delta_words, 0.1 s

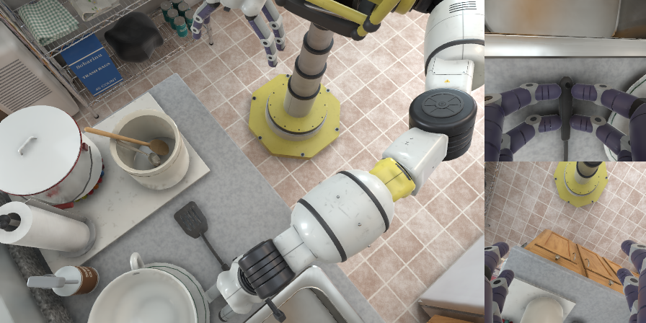R -13 771 628, 0 100 0, 92 0 -40, 202, tips 29 -117 235, 29 116 235, -29 116 235, -29 -116 235. L -12 996 -32, -17 98 -13, -77 -21 -60, 15, tips 29 22 211, 29 -19 209, -29 -18 209, -29 20 211. Camera 999, 0 95 32, 100 0 0

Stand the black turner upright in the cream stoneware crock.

R right 0 L right 0 tipaway 0 close 15t500487492i500519490m500516491r500479488
